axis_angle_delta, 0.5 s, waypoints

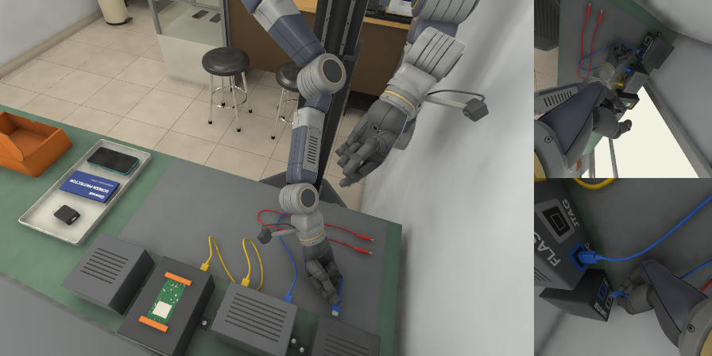R 573 179 42, 71 70 -8, -10 0 -99, 0, tips 13 36 124, 16 55 125, 7 45 63, -10 43 56, -22 42 51. L 470 122 338, 89 -45 -7, 7 -3 100, 8, tips 15 -30 124, 16 -64 125, 6 -44 74, -10 -41 66, -21 -40 59. Base. Camera 802 85 706, -59 -18 -78, -33 94 3

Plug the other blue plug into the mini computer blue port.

right position: 1.1 0.0 -0.2; rotation: 0.57 0.82 -0.05 6.4; thumb: 0.3 1.9 -0.7; index: 0.3 -1.9 -0.8; middle: 0.0 0.0 0.0; ring: 0.0 0.0 0.0; little: 0.1 -0.1 0.1
left position: 0.0 0.0 0.0; thumb: 0.0 0.0 0.0; index: 0.0 0.0 0.0; middle: 0.0 0.0 0.0; ring: 0.0 0.0 0.0; little: 0.0 0.0 0.0
